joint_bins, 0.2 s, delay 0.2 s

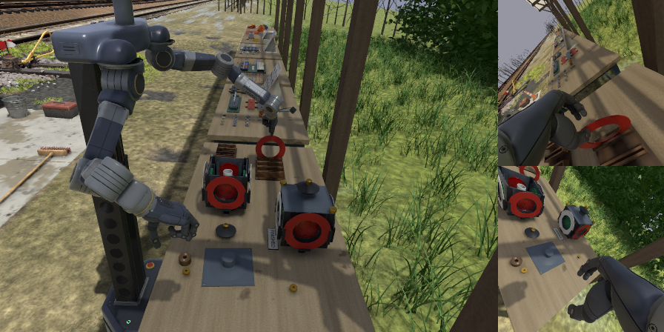R joints 97 49 -39 75 70 -106 -72, 294 -572 302, 0 0 -100, 87 50 0, 58, tips 15 10 124, 24 83 125, 6 83 125, -10 40 66, -21 39 59. L joints 31 77 -117 46 59 -79 121, 589 413 183, 0 9 -100, 0 -100 -9, 23, tips 15 -28 124, 24 -66 125, 7 -66 125, -10 -40 66, -22 -39 59. Torso joints 819. Base. Camera 468 -1160 841, 1 87 -48, 100 2 5

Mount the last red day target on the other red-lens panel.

128 128 128 128 128 128 128 152 128 128 128 128 128 128 128 128 128 128 128 128 128 128 128 125 122 128 121 126 132 128 27 128 126 128 128 131 128 128 131 128 128 128 128 128 128 128 128 128 128 128
